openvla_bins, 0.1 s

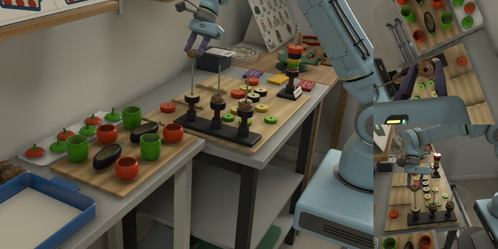R 8 -223 1309, -44 89 -4, -71 -33 62, 37. Camera 636, 2 -90 -45

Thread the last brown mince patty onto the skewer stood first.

127 136 132 128 128 128 110
